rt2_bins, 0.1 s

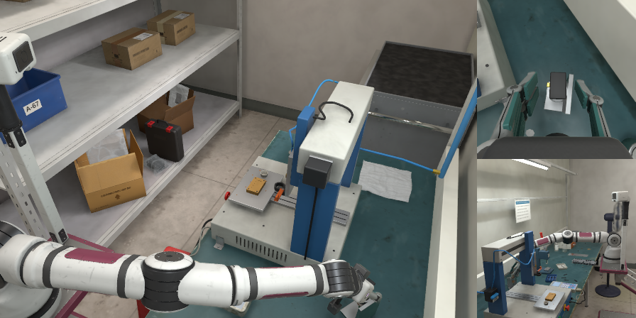R 1044 385 884, 33 58 -75, 88 -48 1, 60. Camera 953 -268 1753, -30 73 -61, 93 38 0

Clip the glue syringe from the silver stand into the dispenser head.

0 128 128 129 128 128 119 127
